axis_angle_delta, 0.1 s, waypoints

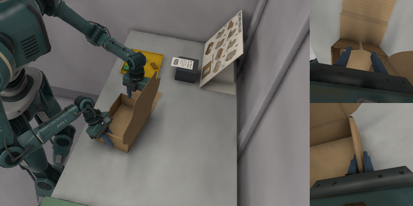R 393 -112 31, 51 -15 -84, -31 -95 -2, 13. L 464 108 83, 3 -2 -100, 95 -32 4, 56. Base. Camera 552 -803 1016, 0 69 -72, 99 9 8

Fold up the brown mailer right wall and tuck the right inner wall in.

right position: 0.0 -0.4 -1.3; rotation: -0.60 0.76 -0.23 0.8; gripper: 1.3
left position: -0.3 0.3 -1.8; rotation: 0.34 0.94 -0.05 1.3; gripper: 5.9
base: 0.0 0.0 0.0
